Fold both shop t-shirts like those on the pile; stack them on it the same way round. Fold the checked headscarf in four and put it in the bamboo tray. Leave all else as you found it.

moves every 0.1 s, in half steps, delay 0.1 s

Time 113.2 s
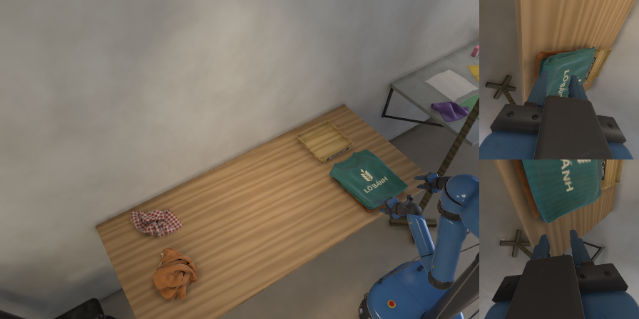C550 R730949579463571560463430560040e819917502 L670949543463571560463429560040e703917429

L498500498 B501511500
B502514500
B502518500
B502522500
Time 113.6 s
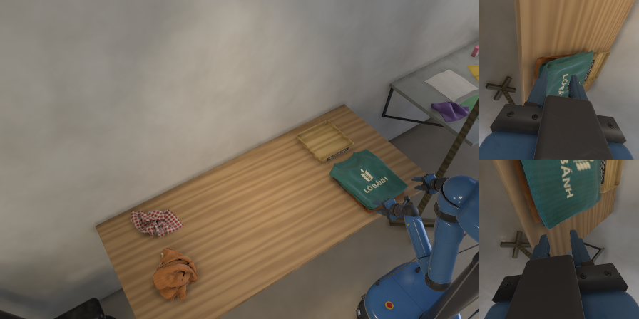C550 R725949577463571560463430560040e815917500 L666949540463571560463429560040e699917427

B502525501
B503527501
B504531500
B504534500
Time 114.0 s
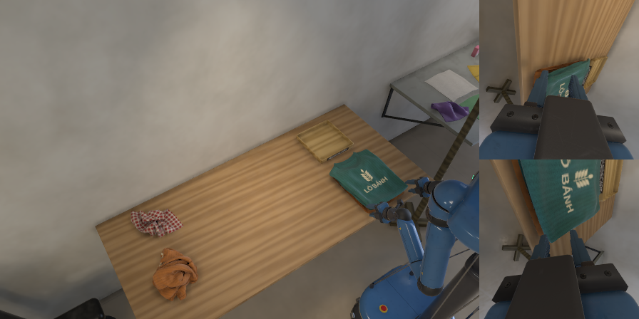C550 R713949571463571560463430560040e802917494 L654949534463571560463429560040e686917420

B504537500
B505540500
B505544501
B505546501
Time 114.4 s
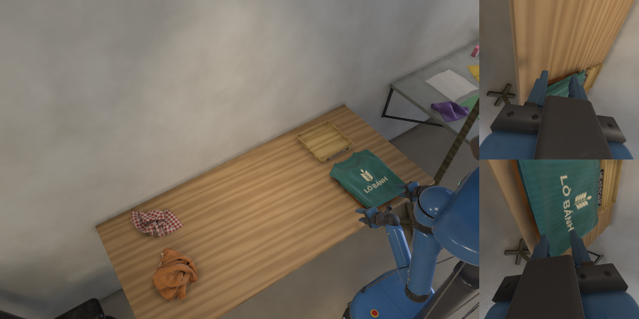C550 R699949565463571560462430560040e791917489 L640949528463571560463429560040e674917415

B505548500
B506551500
B506553501
B506555501
